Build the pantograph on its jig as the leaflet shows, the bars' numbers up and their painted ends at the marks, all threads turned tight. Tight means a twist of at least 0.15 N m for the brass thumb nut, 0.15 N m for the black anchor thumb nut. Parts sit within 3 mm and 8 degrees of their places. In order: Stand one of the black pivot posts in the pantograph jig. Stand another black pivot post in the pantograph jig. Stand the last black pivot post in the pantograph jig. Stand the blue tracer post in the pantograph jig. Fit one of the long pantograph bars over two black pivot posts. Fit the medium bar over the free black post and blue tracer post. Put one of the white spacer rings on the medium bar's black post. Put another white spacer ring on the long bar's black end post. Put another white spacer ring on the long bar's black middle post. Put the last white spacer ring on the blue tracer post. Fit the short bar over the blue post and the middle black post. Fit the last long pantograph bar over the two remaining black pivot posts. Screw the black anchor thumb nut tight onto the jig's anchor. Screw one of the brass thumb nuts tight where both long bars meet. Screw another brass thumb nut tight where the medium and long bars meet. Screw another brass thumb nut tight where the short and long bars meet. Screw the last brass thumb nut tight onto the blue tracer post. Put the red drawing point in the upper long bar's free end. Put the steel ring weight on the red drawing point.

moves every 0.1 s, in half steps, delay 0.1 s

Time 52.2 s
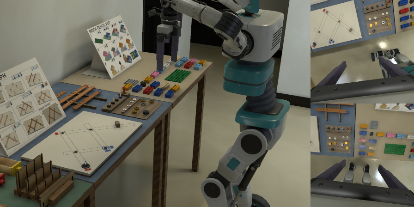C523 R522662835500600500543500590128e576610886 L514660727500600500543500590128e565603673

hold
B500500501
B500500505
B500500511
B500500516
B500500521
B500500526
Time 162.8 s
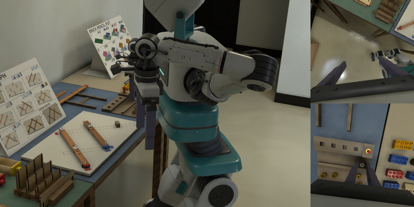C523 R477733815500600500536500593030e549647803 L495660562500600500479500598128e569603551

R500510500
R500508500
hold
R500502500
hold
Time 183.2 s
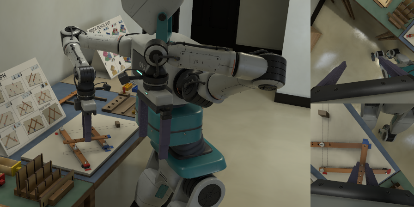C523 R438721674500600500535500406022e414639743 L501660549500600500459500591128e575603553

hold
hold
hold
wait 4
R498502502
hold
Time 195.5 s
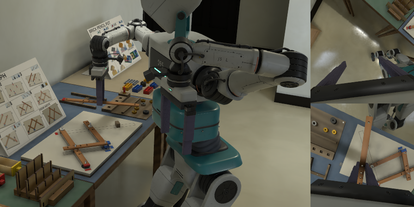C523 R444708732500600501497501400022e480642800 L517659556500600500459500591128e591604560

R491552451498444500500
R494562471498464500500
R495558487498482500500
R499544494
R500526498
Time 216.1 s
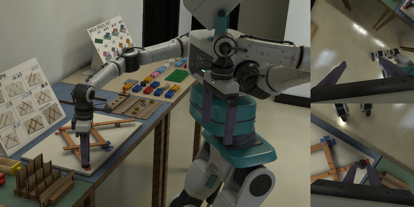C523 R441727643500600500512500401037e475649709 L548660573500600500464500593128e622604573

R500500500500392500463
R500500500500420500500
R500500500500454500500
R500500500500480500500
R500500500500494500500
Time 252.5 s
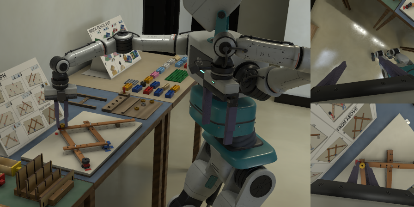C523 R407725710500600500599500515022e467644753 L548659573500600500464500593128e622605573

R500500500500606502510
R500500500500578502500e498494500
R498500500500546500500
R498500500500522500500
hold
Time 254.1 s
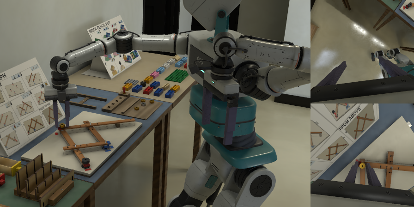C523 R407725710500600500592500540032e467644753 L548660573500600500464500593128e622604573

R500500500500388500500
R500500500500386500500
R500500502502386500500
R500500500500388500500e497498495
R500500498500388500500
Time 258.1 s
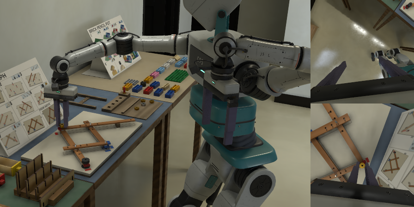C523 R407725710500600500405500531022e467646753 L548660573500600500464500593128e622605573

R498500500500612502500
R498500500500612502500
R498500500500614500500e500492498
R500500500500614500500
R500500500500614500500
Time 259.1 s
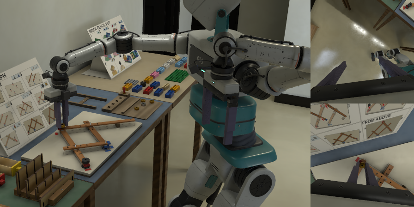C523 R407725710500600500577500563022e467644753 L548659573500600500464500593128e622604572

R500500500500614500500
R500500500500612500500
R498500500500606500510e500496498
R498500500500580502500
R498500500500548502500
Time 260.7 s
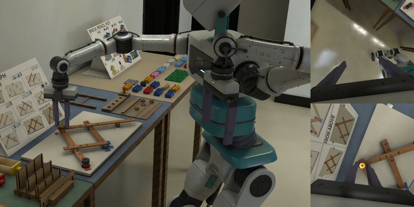C523 R407725710500600500600500498032e467643753 L548660573500600500464500593128e622605573

R500500502500386498500
R500500500500386500500e497498497
R500500498500388500500
R500500500500388500500
R500502502500386500500
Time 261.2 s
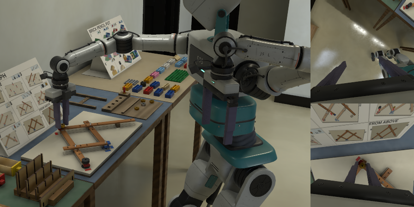C523 R407725710500600500550500586032e467644753 L548659573500600500464500593128e622604572

R500500500500386500500e500502502
R500498500500388500500
R500498498500388500500
R500500500500386500500e500498498
R500500500500386500500
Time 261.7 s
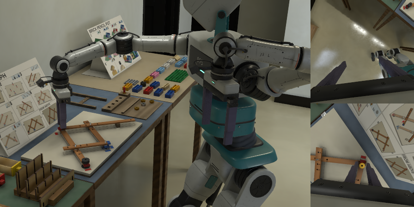C523 R407725710500600500448500586032e467645754 L548660573500600500464500593128e622605573

R500500500500388500500
R500502502502388500500
R498500500500386502500e500498502
R500498500500386502500
R500498500500388500500
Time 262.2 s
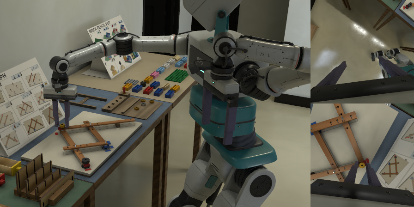C523 R407725710500600500400500495032e467645753 L548660573500600500464500593128e622605573

R500500500500388500500e497500497
R500500500500386500500
R500500500500386500500
R500502500500388500500
R500500500500388500500e500496502
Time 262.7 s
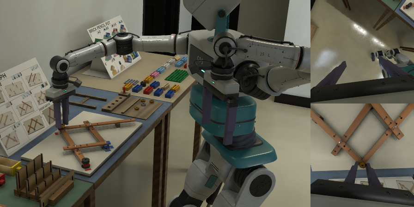C523 R407724710500600500456500410032e467646753 L548660573500600500464500593128e622604572

R500500500500392500468
R500498500500420500500
R500500500500454500500
R500502500500480500500
hold
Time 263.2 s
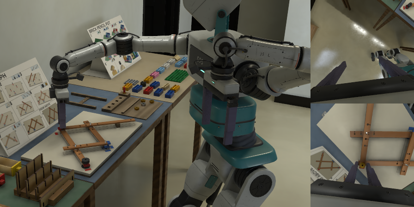C523 R407724710500600500535500406029e467646754 L548660573500600500464500593128e622604572

hold
hold
hold
R500500500500546500500
R500500500498594500500e499496502
R500502500498612500500
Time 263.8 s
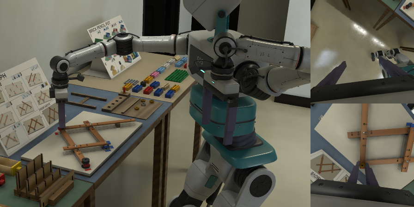C523 R407724710500600500514501401022e467646753 L548660573500600500464500593128e622604572

R500502500500612500500
R500502500500612500500e497496495
R498502500500614500500
R498502500500614500500
R498502500500614500500
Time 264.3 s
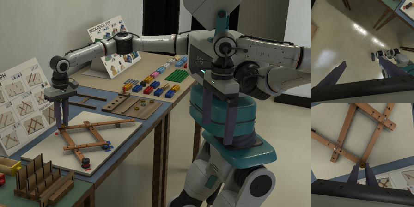C523 R407725710500600500420500440022e467645753 L548660573500600500464500593128e622604572

R498502500500612500500e503496503
R498502500500612502500
R498502500500614502500
R498502500500614500500
R498502500500614500500e499496496
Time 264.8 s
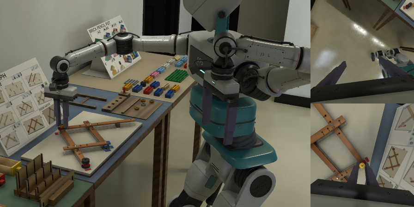C523 R407725710500600500409500541022e467645753 L548660573500600500464500593128e622605573

R498502500500612500500
R498502500500612502500
R498502500500614502500e501498504
R499502502500614500500
R499502502500612500500e500494498
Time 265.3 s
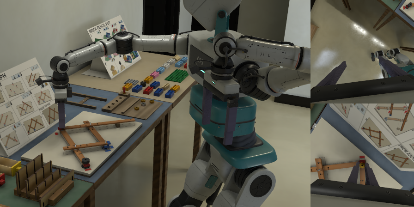C523 R407725710500600500492500600022e467645753 L548660573500600500464500593128e622605573

R500502500500612500500
R500502500500614500500
R500502500500614500500
R500502500500612500500e500492500
R500502500500612500500
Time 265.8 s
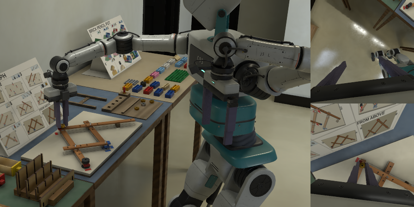C523 R407725710500600500583500555022e467644753 L548660573500600500464500593128e622604572

R500502500500614500500
R500502500500614500500
R500502500500606500510e500496500
R498502500500578500500
R498502500500548500500
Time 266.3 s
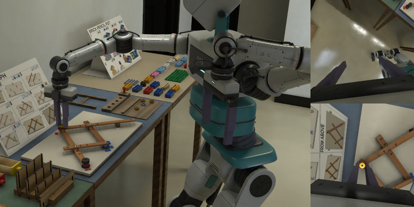C523 R407725710500600500591500458022e467643753 L548660573500600500464500593128e622605572

R500502500500522500500
hold
hold
hold
hold
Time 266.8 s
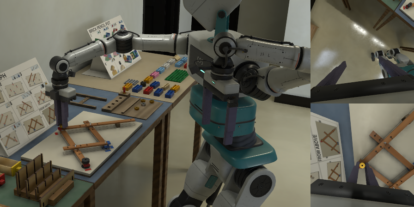C523 R407725710500600500584500445022e467643752 L548660573500600500464500593128e622605573

hold
hold
hold
R500498500500452500500
R498498500500406500500
R500500500500390500500e500498500
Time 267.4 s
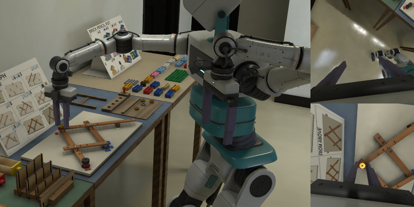C523 R407725710500600500595500468032e467643753 L548660573500600500464500593128e622605573

R500500498498388500500
R500498498498386500500
R500500502500386500500
R500500502500388500500e500502502
R500502500500388500500
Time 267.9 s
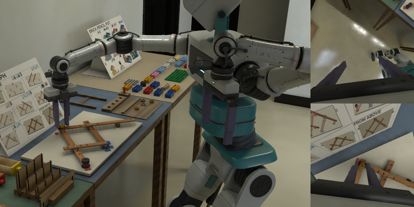C523 R407725710500600500574500567032e467644753 L548660573500600500464500593128e622605573

R500500498500388500500e502498500
R500500500500386500500
R500500500500386500500
R500500500500388500500
R500500500500388500500e500498498
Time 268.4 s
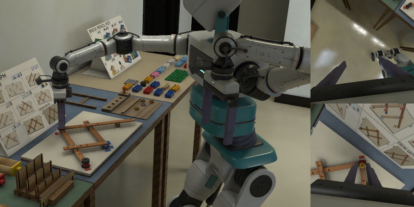C523 R407725710500600500477501597032e467645753 L548660573500600500464500593128e622605573

R500500502500388502500
R500498500500388502500
R500500500502386500500
R500500498500386500500e499496496
R500500500500388500500
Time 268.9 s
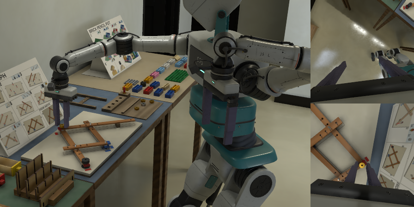C523 R407725710500600500404500527032e467646753 L548660573500600500464500593128e622605573

R499498502500388500500
R500502500500388500500
R500500500500388500500e500502500
R500500500500386500500
R500500500500386500500
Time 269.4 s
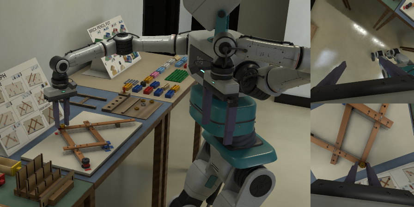C523 R407724710500600500430500429032e467646753 L548659573500600500464500593128e622604572

R500502500500388500500e500498500
R500500500498388500500
R500498498498392500468
R500500500500422500500
R500500500500454500500
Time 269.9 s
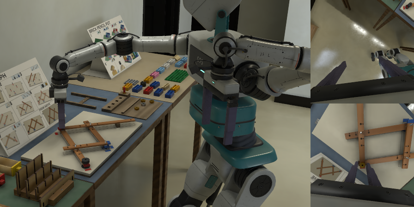C523 R407725710500600500528500404032e467646753 L548660573500600500464500593128e622605572

R500500500500478500500
hold
hold
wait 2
R500500500500548500500e500492500
R500500500500596500500
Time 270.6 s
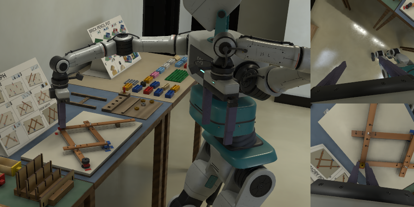C523 R407725710500600500538500407022e467647753 L548660573500600500464500593128e622605572

R500500500500612500500
R500500500500612500500
R500500500500612500500e497494497
R500500500500614500500
R500500500502614500500
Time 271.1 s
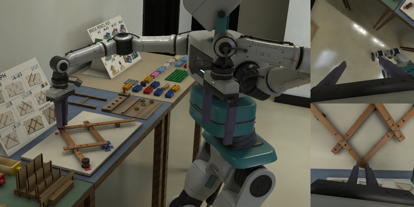C523 R407725710500600500443500418022e467646754 L548659573500600500464500593128e622605572

R500500500500614500500
R500500500500612500500e500494500
R500500500500612500500
R500500500500614500500
R498500500500614500500
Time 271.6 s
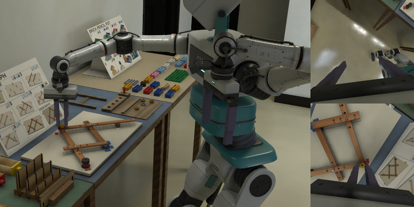C523 R407725710500600500401500510022e467645753 L548659573500600500464500593128e622604572

R498500500500614500500e500496498
R498500500500614500500
R498500500500612500500
R498500500500612500500e500496498
R500500500500614502500
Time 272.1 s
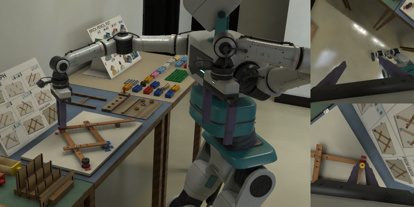C523 R407725710500600500462500592022e467645753 L548660573500600500464500593128e622605572

R500500500500614502500
R500500500500612500500e500498500
R498500500500612498500
R498500500500614500500
R500500500500614502500e501490504
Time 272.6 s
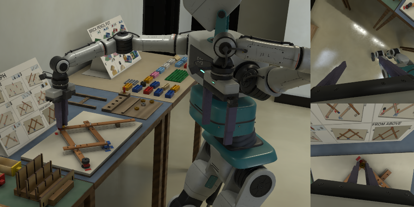C523 R407725710501600500562500578022e467644753 L548660573500600500464500593128e622605572

R500500500500614502500
R500500500500614500500
R500500500500612500500
R500500500498606500510e499494502
R498500500498580500500
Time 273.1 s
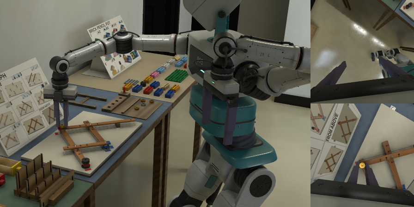C523 R407725710500600500598500483022e467644753 L548660573500600500464500593128e622605572

R498500500500548500500
R500500500500520502500
hold
R500500500500500500500
hold
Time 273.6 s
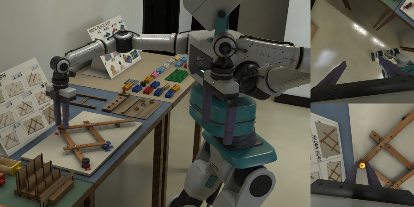C523 R407725710500600500583500444032e467643753 L548660573500600500464500593128e622605572

R500502500
hold
hold
R500500500500452500500
R500500500500404500500
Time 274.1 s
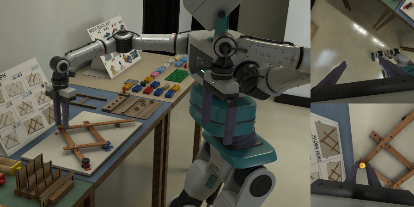C523 R407725710500600500586500448032e467643753 L548660573500600500464500593128e622605572

R500500500500388500500e500502500
R500498500500386500500
R500498500500386500500
R500500500500386500500e500496498
R500502500500386500500
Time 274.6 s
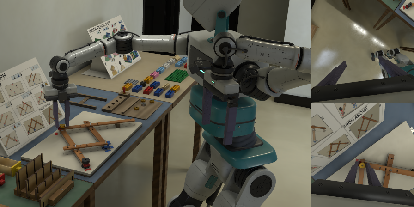C523 R407725710500600500587500549032e467644753 L548660573500600500464500593128e622605573

R500498500500386500500
R500500500500386500500
R500500500500386500500
R500500500500386500500e500498498
R500500500500386500500
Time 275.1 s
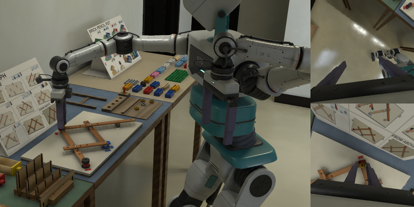C523 R407725710500600500497500600032e467645753 L548660573500600500464500593128e622605572

R500500500500386500500
R500502502500386500500
R498498500500386502500e501496504
R500500500500386502500
R500500500500386500500
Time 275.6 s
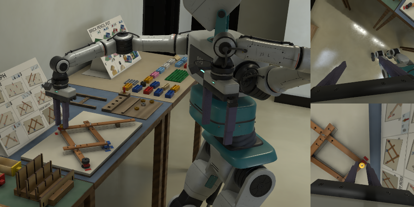C523 R407725710500600500411500545032e467645753 L548660573500600500464500593128e622605572

R500500500500386500500
R500500500500386500500e500496498
R500500500500386500500
R500498498500386500500
R500500500500392500468
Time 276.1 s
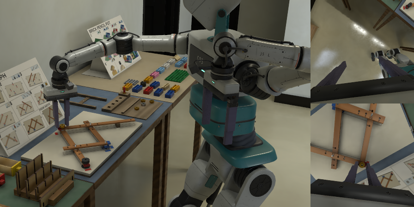C523 R407725710500600500418500442032e467645753 L548660573500600500464500593128e622604572

R500500500500422502500
R500502502500454502500
R500500500500478500500
hold
hold
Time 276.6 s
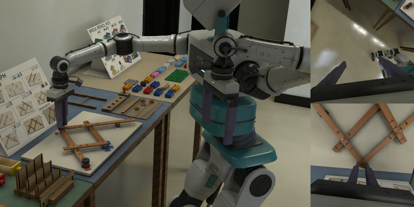C523 R407725710500600500458500409022e467646754 L548660573500600500464500593128e622604572

hold
hold
R500500500500548500500e500492500
R500500500500594500500
R500500500500608500500
R500500500500610500500
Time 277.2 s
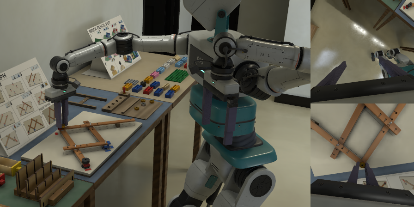C523 R407725710500600500430500429022e467645753 L548660573500600500464500593128e622605572

R500500500500612500500e500498500
R500500500500612500500
R500500500500610500500e500494500
R498500500500610500500
R498500500500610500500
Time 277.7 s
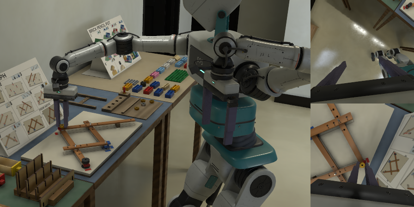C523 R407725710500600500403500525022e467645753 L548659573500600500464500593128e622605572

R498500500500610502500
R498500500500612502500e498494500
R498500500500612500500
R498500500500610500500
R498500500500610502500e498496499
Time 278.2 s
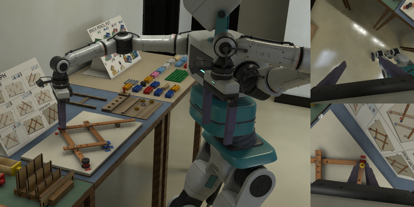C523 R407725710500600500473500596022e467645753 L548660573500600500464500593128e622605572

R498500500500612502500
R498500500500612500500
R498500500500612500500e502496501
R498500500500612500500
R498500500500612500500
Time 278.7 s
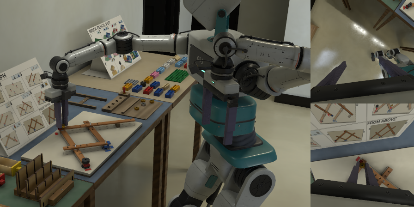C523 R407725710500600500570500571022e467644753 L548660573500600500464500593128e622605572

R500500500500612500500e500492500
R500500498500612502500
R500500498500604502500
R498500500500566500500
hold
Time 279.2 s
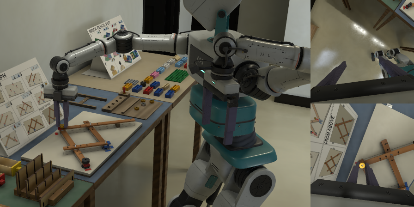C523 R407725710500600500597500477023e467643753 L548660573500600500464500593128e622605572

hold
hold
R498500500500500502514
hold
hold
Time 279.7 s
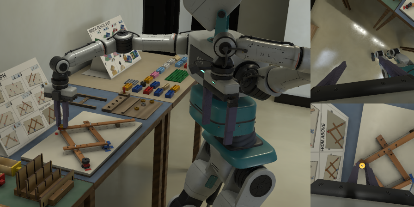C523 R407725710500600500594500467022e467643753 L548660573500600500464500593128e622605572

hold
hold
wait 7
R500500500500500500464
hold
hold
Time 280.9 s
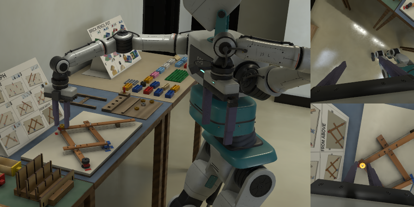C523 R406725710500600500594500467036e467643753 L548660573500600500464500593128e622605572

hold
hold
hold
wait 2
R498500500500528500500
R498500500500552500500
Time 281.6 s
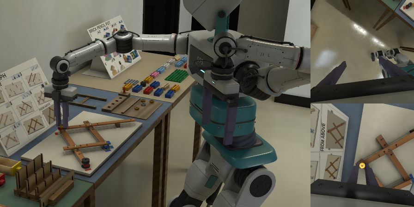C523 R407725710500600500594500465022e467643753 L548660573500600500464500593128e622605572

R498500500500540500500
hold
R498500500500504502500
hold
hold
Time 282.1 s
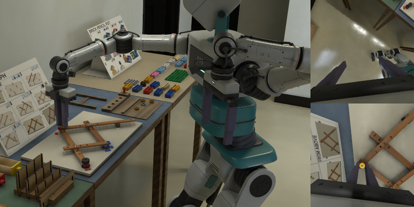C523 R407725710500600500583500444022e467643753 L548660573500600500464500593128e622605572

R498500500500500500514
hold
hold
hold
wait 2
R500500500500456500495
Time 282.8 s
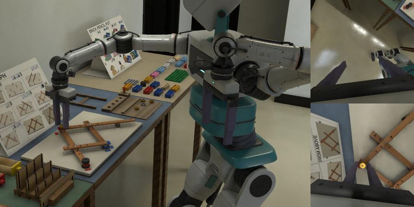C523 R407725710500600500583500444036e467643753 L548660573500600500464500593128e622605572

R500500500500412500500e500494500
R500502500500396500500
R500500498500394500500
R502502500500392500500
R500500502500394500500
